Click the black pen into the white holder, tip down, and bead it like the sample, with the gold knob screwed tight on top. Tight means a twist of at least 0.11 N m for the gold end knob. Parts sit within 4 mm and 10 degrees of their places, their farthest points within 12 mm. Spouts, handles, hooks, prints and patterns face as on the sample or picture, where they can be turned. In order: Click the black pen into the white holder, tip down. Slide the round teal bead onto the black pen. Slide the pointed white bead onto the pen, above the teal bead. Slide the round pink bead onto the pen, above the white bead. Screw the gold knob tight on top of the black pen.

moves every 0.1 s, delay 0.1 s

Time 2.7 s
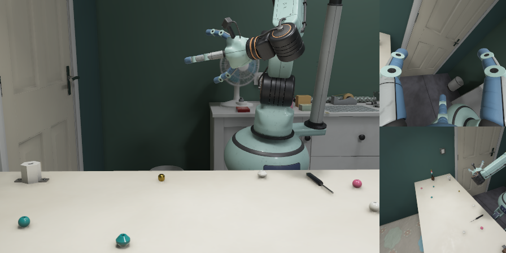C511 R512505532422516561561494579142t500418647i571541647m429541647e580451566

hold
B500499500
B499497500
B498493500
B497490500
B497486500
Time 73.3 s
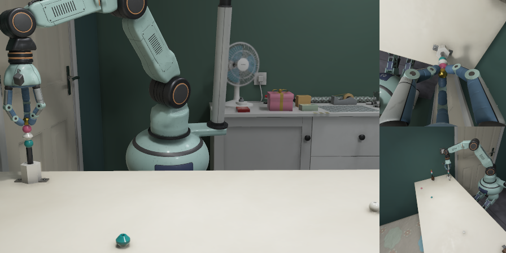C511 R390544501500600500405500532013t500486646i513507646m487507646e451462559

R499501499500555501500
R500500500500555501500
R500500500500555500500
R499501500500556500500
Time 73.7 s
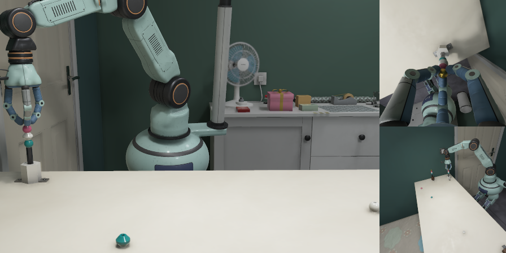C511 R390544501500600500470500595014t500486646i513508646m487508646e451462559

R499501500500556501500
R500500500500553501500
R500500500500544500500
R500501500500534500500
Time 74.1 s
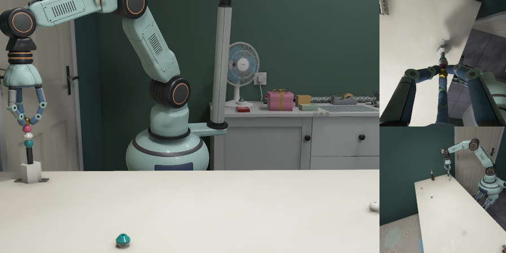C511 R390544501500600500545500589013t500487646i513508646m487508646e451462560

R500501500500519500500
hold
hold
R500500500501498500500t500504498i494497497m506497498
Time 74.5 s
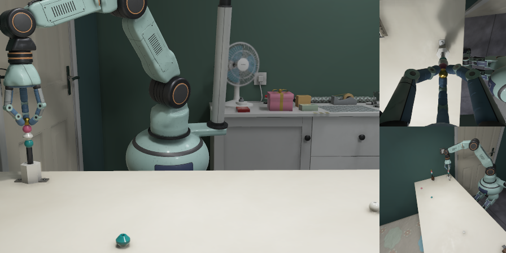C511 R390544501500600500559500580013t500487646i513508646m487508646e451462560

R500500500500494500500t500501499i498499499m502499499
R500500499500481500500t500499500i501501500m499501500
R500500500500466500500t500497500i503501500m497502500
R500500500500454500500t500497500i503501500m497502500
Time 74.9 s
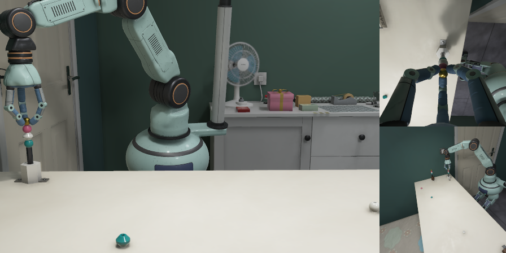C511 R390544501500600500534500594017t500485646i514509646m485509646e451463559

R500500500500448500500i502501500
R500500500500445499500t500497500
R500499500500444499500i501501500
R500499500499445500500t500498501i501500500
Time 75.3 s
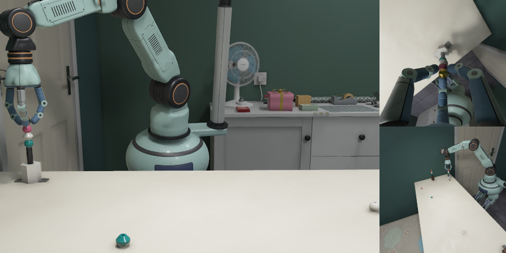C511 R390544501500600500455500590022t500481646i516510646m483510646e451463559

R500499500499445500500t500498501m499500501
R500499500500445500500i501500500
R500500500500444500500
R500500500500445499500
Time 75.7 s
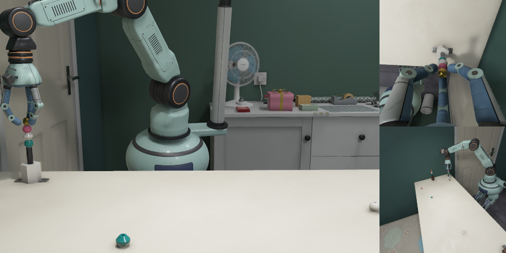C511 R390544501499600500407500536024t500480647i517510646m482510647e451462560

R500499500500445499500
R500499500500445500500
R500500500500445500500
R500500500500445500500
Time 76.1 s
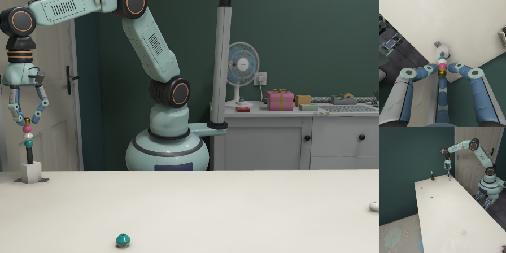C511 R390543501500600500415500447025t500480647i518510646m482510647e451462560

R500500500500445500500
R500499500500445500500
R501499500500444499500
R500499500500444499500
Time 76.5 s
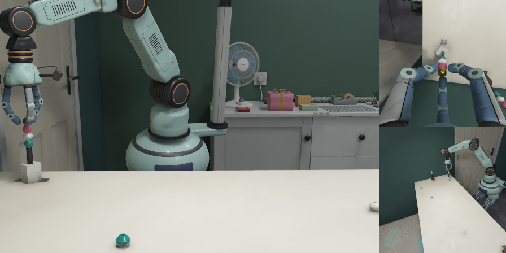C511 R390543501500600500473500404025t500480647i518510646m482510647e451462560

R500500500500445500500
R500500500500445500500
R500499500500445500500
R500499500500445500500
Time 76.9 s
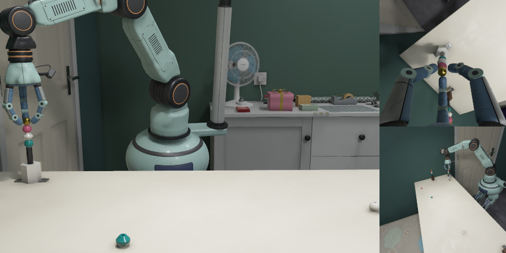C511 R390543501500600500553500415025t500480647i518510646m482510647e451462560

R500499501500445500500
R501500501500445500500
R501500500500446500500
R500500500500450500500
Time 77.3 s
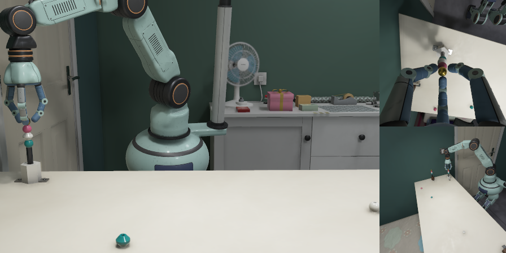C511 R390543502500600500598500482025t500480647i518510646m482510647e451462560

R500499500500458499500t500505500i496498500m505497500
R500499500500476499500
R500500500500492500500t500505500i496498500m505497500
Rt500505500i496497500m505497500
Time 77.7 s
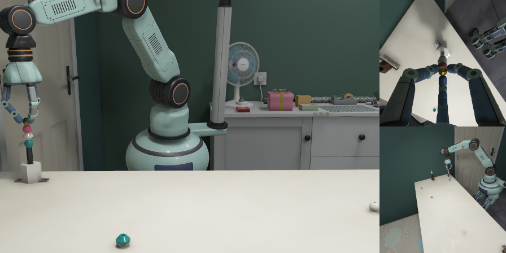C511 R390542501500600500595500531017t500483647i515509647m486508647e451462560

Rt500500499i496497500m505497500
Rt500503499i497498499m504498498
Rt500506497i493496496m508496495
Rt500509496i492496495m508495494
R500500500500503500500
R500500500500518500500
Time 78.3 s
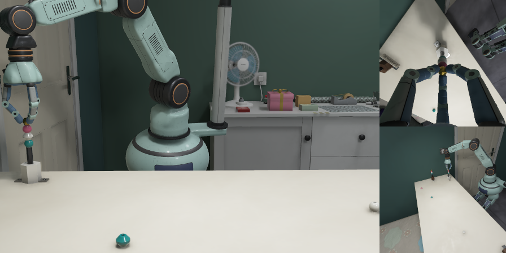C511 R390543501500600500595500531014t500484647i513508647m488507647e451462560

R500500500500536500500t500507497
R500500500500547500500
R500500500500552501500
R500500500500554501500
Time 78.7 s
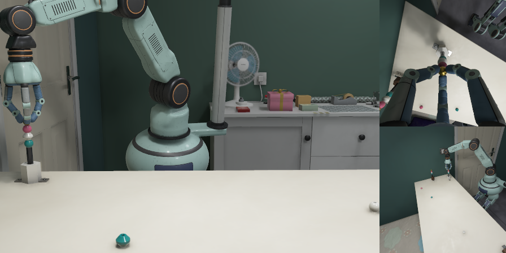C511 R390543501500600500597500475013t500485647i513508646m488507646e451462560

R500500500500555500500
R500501500500556500500
R500501500500556500500
R501500500500555500500
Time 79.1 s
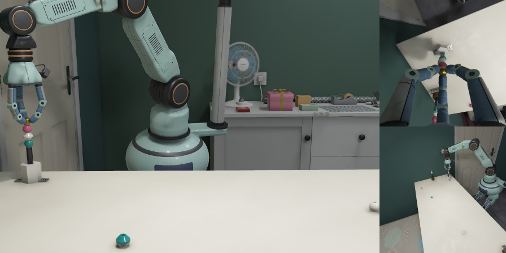C511 R390543501499600500556500417013t500485647i513508646m488507646e451462560

R501501500500554500500
R501501500500554500500
R501500500500555500500
R500500500500556500500
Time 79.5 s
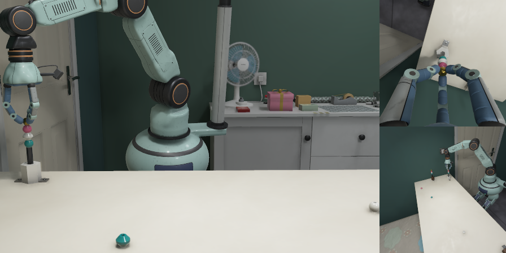C511 R390543502500600500466500406013t500485646i512508646m487507647e451462560

R500501500500556500500i494494497
R501501499500555500500
R501501499500555500500
R501501500500555500500
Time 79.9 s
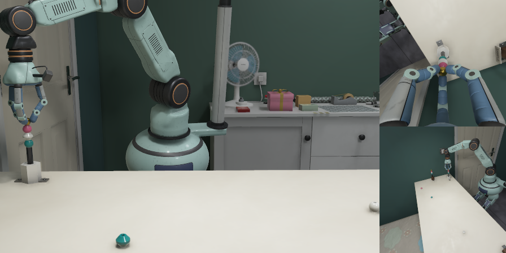C511 R390543502500600500412500453013t500485646i513508646m487507646e451462560

R501501500500555500500
R500501499500555500500
R500501499500555500500
R500501499500555501500
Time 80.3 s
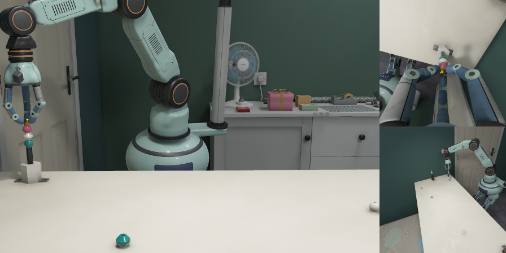C511 R390543502500600500410500543013t500485646i513508646m488507646e451462560

R500501499501555501500
R500501499500555500500
R500501499500555500500
R500501500500556500500
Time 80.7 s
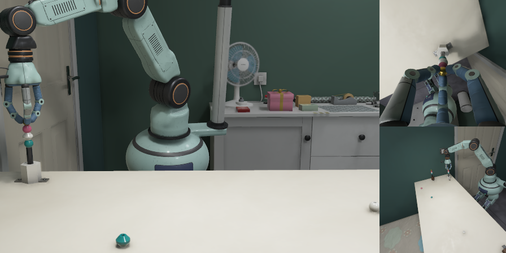C511 R390543501500600500461500592013t500485646i513508646m488508646e451462560

R500501500500554500500
R500501500500550501500
R500501500500543501500i492495495m507494496
R500501500500526500500
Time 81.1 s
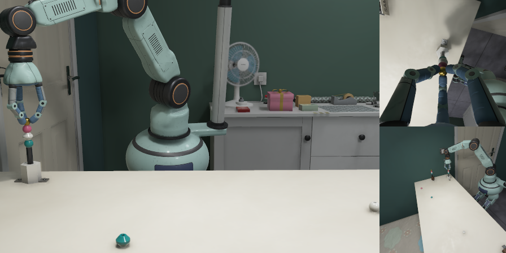C511 R390543501500600500540500592013t500485646i513508646m488507646e451462560

hold
hold
hold
R500500500500498500500t500503498i496497498m504497498
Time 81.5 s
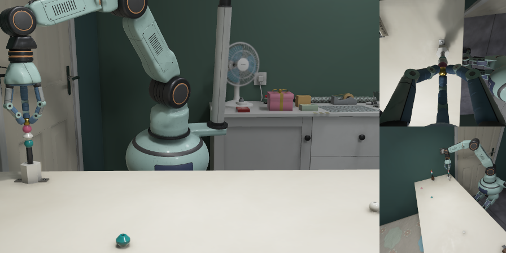C511 R390543502500600500560500580013t500485646i513508646m488507646e451462560

R500500499500494500500t500501500i499500500m501500500
R500501499500481500500t500498500i502501500m498501500
R500501500500465500500t500496500i504502500m496502500
R500500500500454500500
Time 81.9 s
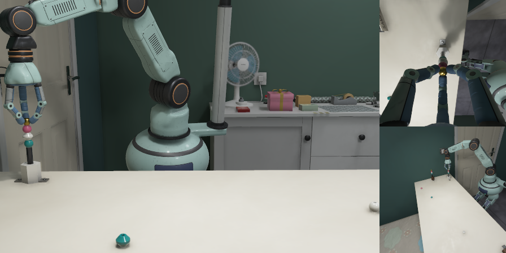C511 R390543501500600500542500591016t500484647i514509646m487508647e451462560

R500500500500447500500
R500500500500446500500t500498500i501500500m498501500
R500500500500446499500
R500500500500445499500m499501500
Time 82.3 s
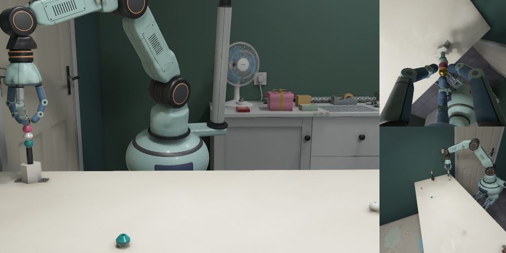C511 R390543501500600500465500594023t500480646i517510646m484509646e451462560

R500500500500445500500
R500499500500445500500
R500499500500445500500
R500500500500445499500
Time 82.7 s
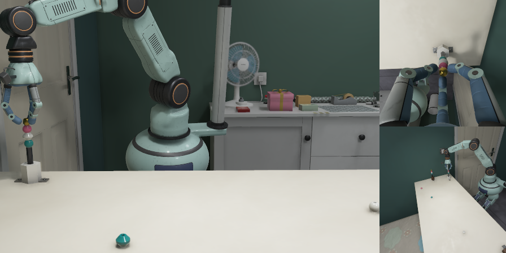C511 R390543501500600500411500546024t500480646i517510646m483510647e451462560

R500500500500445499500
R500500500500445500500
R500500500500445500500
R500500500500444499500
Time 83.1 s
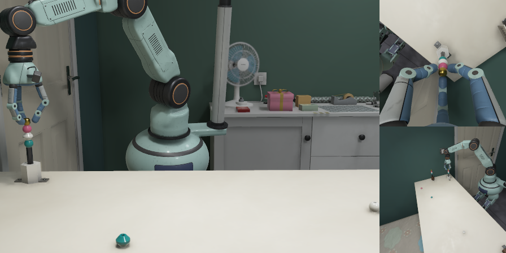C511 R390543501500600500406500466024t500480646i517510646m483510647e451462560

R500500500500444499500
R500500500500445500500
R500500500500446500500
R500500500500446499500
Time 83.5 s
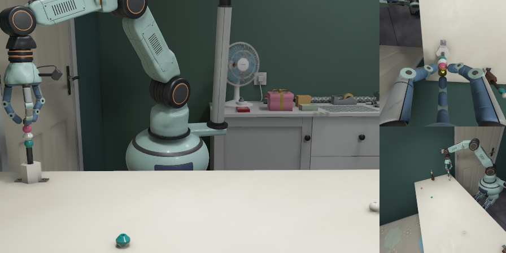C511 R390543501500600500473500404024t500480646i517510646m483510647e451462560

R500500500500445499500
R500500500500445500500
R500500500500445500500
R500500500500444500500
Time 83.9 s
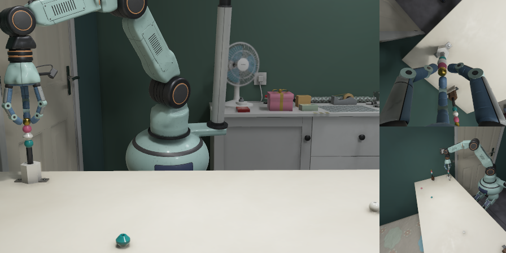C511 R390543501500600500543500410024t500480646i517510646m483510647e451462560

R500500500500445500500
R500500500500445499500
R500500500500446499500
R500500500499451500500
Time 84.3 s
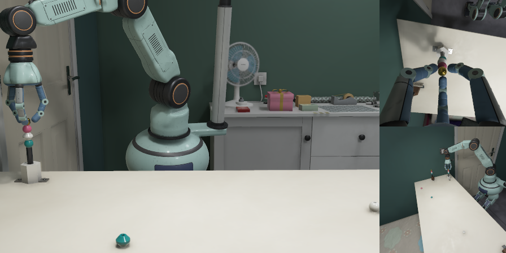C511 R390543501500600500598500482024t500480646i517510646m483510647e451462560

R500499500499459500500
R500499500500475500500
hold
R500501500500499500500
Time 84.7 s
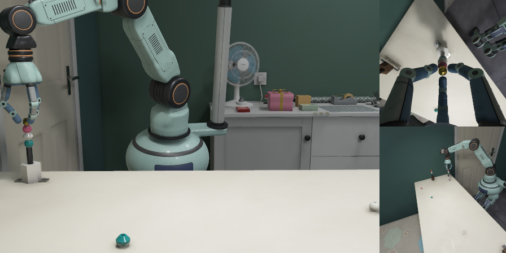C511 R390543501500600500595500530024t500480646i517510646m483510647e451462560

Rt500505500i497498500m504497500
hold
Ri497498500m504497500
Rt500505500i496498500m505498500
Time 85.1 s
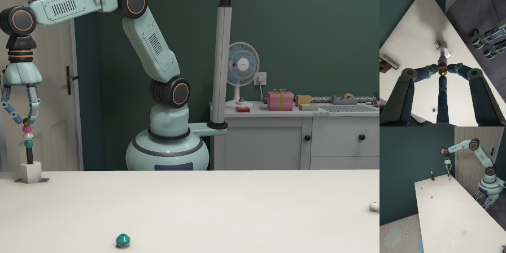C511 R390543501500600500595500531018t500484647i515509646m486508647e451462560

Rt500499500m505498500
Rt500501499i499500499m502499499
Rt500504497i495497497m505497496
R500500500t500508497i492496496m508495495
R500500500500503500500t500505498i495497497m505497497
R500499500500518500500
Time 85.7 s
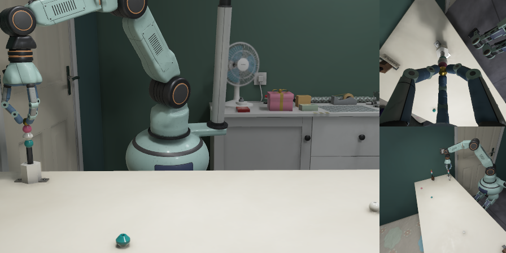C511 R390543501500600500595500531014t500485646i514508646m488507646e451462560

R500500500500535500500
R500500500500547500500i494497497m505497497
R500500500500553500500t500505498i493496497m506496497
R500500500501555500500t500506498m507496497
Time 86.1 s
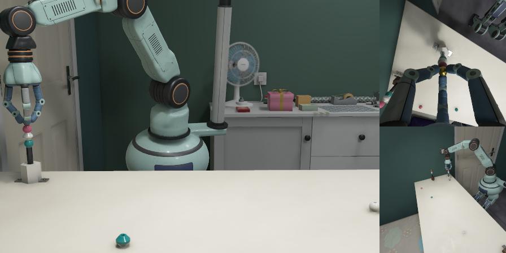C511 R390543501500600500597500476014t500485646i514508646m488507646e451462560

R501500500501555500500t500506497m507496496
R501500500500555501500
R501500500500556501500
R501500500500555500500
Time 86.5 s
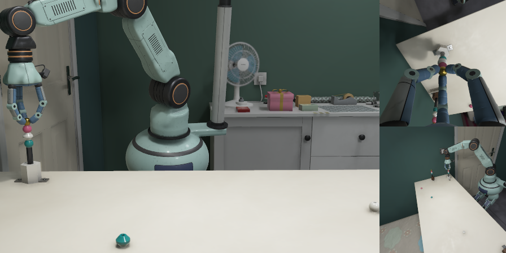C511 R390543501499600500556500417014t500485646i514507646m488507646e451462560

R501500500500555500500
R501500500500555500500
R501500500500555500500
R501500500500555500500
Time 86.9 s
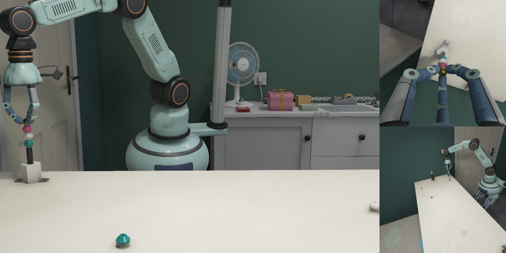C511 R390543502500600500476500403014t500485646i513508646m487507646e451462560

R501500499500556500500
R501500499500555500500
R501500499500555500500
R501500499500555500500
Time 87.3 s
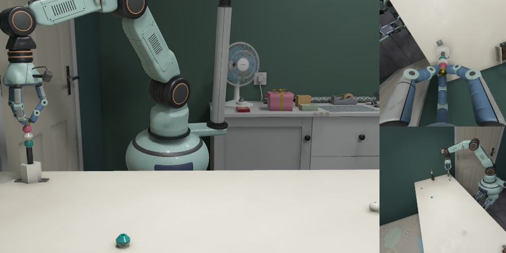C511 R390543502500600500412500453014t500485646i513508646m487507646e451462560

R501500499500555501500
R500500499500555501500
R500500499500555500500
R500500499500555500500
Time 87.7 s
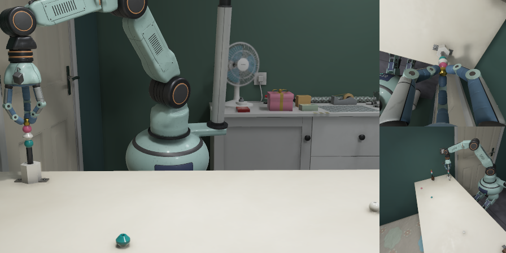C511 R390543502500600500410500543014t500485646i513508646m487507646e451462560

R500500499500555501500
R500500499500555501500
R500500500500555500500
R500500500500555500500
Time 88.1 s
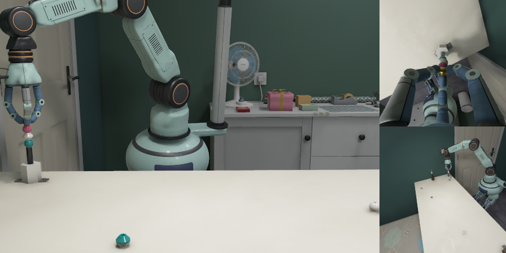C511 R390543501500600500462500592014t500485646i513508646m487507646e451462560

R500500500500554500500
R500500500500550501500
R500500500500543501500
R500500500500525500500
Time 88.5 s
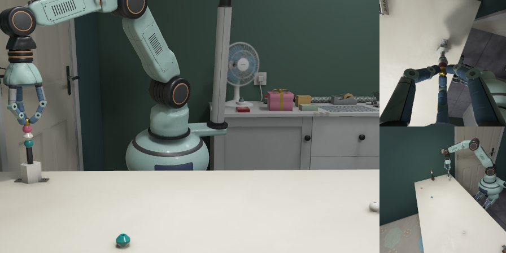C511 R390543501500600500547500588014t500485646i513508646m488507646e451462560

R500500500500509500500t500505498i493495496m507495496
hold
hold
R500500500500498500500t500504498i495496497m506496497
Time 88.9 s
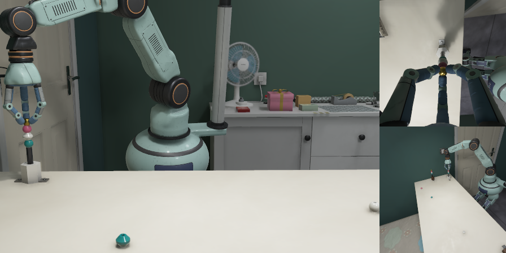C511 R390543501500600500560500580014t500485646i513508646m488507646e451462560

R500500500500494500500t500502499i498499499m502499499
R500500500500481500500t500499500i501501500m499501500
R500500500500465499500t500497500i503502500m497502500
R500500500500454499500t500497500
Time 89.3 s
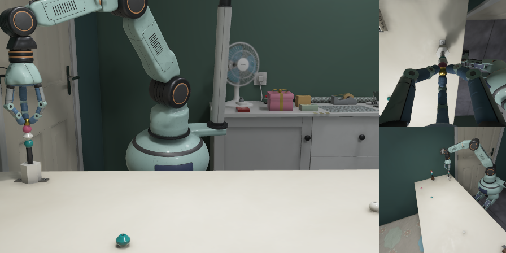C511 R390543501499600500548500588015t500484646i514508646m487507646e451462560

R500500500500448500500
R500500500500445500500m498502500
R500500500500444500500t500499500
R500500500500445500500i501500501m498501501
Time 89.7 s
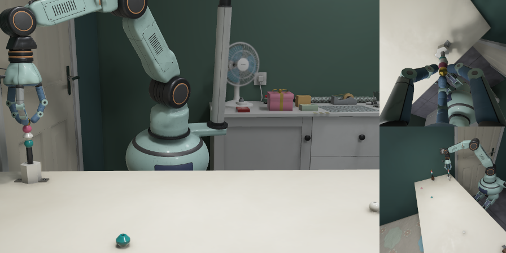C511 R390543501500600500474500597021t500481646i516510646m484509646e451462560

R500500500500445499500t500499501
R500500500500445499500
R500500500500444499500t500499500
R500500500500445500500
